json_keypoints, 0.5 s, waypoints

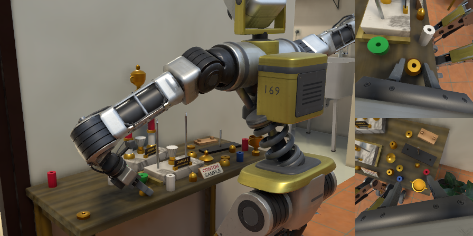R 317 -342 206, 37 20 -91, 48 -88 0, 64. L 315 203 16, -14 -70 -71, -98 19 0, 44. Base. Camera -617 893 532, 72 -65 -24, -67 -74 -1
{"right": {"points": [272.5, -366.1, 314.7, 297.0, -304.9, 206.0, 336.9, -378.6, 205.8]}, "left": {"points": [331.3, 286.4, 100.9, 283.9, 209.1, 16.2, 346.3, 196.8, 16.3]}, "base": [0.0, 0.0, 0.000]}

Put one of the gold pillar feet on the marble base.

{"right": {"points": [272.5, -366.2, 314.7, 297.0, -304.9, 206.1, 336.9, -378.7, 205.9]}, "left": {"points": [332.6, 283.8, 128.4, 289.7, 205.6, 43.7, 342.9, 195.1, 43.8]}}
